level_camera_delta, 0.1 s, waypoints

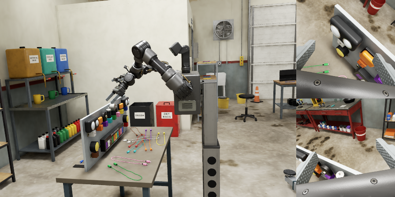R -293 220 2201, -88 24 -41, -42 0 91, 110. L -289 318 1809, -69 65 -33, -42 0 91, 110. Base. Camera 1584, -1 17 98, 100 5 0

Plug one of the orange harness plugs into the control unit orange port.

R514506505501500499460 L500500500500500500500 B500500500
